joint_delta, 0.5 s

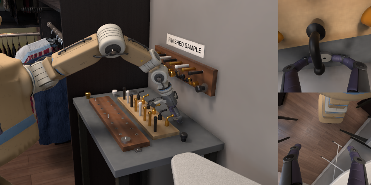R joints 162 5 -117 89 -77 68 75, 324 -123 1105, 0 0 -100, 0 100 0, 126, tips 0 -74 146, 0 74 147. L joints 129 23 124 84 33 16 113, 400 680 860, 25 30 -92, -77 64 0, 32, tips 0 25 129, 0 -24 130. Torso joints 381. Base. Camera 919 -323 1423, -55 75 -36, 81 59 1

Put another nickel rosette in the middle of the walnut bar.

R501502501502500500500500 L527495478504521519473482t500495498i500507498 B500500500
